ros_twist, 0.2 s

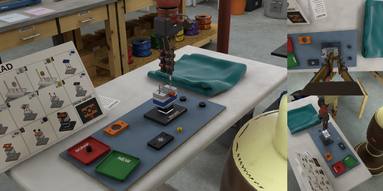R 552 -324 186, 1 1 -100, -12 -99 -1, 11. Camera 4 551 631, 53 -70 -47, -81 -58 -6

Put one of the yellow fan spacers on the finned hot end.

twist: {linear: {x: -0.012, y: -0.014, z: -0.025}, angular: {x: 0.00, y: 0.00, z: 0.00}}
gripper: {position: 0.008}
